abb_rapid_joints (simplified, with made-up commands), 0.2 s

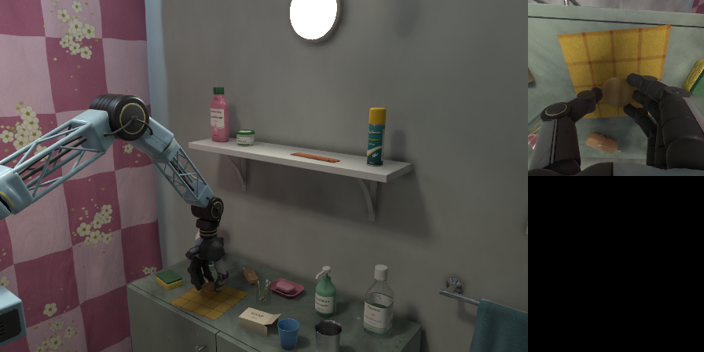R joints -4 61 1 81 -1 39 -84, 832 60 59, -1 0 -100, 0 100 0, 51, tips 0 -35 176, 30 26 178, 0 39 179, -30 26 177. Torso joints 664. Camera -118 -974 805, 75 62 -25, 64 -77 -1
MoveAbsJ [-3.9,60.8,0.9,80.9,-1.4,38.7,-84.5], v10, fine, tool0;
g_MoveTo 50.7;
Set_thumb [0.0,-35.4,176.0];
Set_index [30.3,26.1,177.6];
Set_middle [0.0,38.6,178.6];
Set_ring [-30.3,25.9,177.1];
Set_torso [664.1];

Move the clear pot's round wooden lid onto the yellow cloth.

MoveAbsJ [-4.0,62.9,1.1,80.4,-1.5,37.1,-84.2], v150, fine, tool0;
g_MoveTo 35.7;
Set_thumb [0.0,-27.3,173.9];
Set_index [30.3,24.5,177.3];
Set_middle [0.0,29.3,177.4];
Set_ring [-30.3,26.0,177.2];
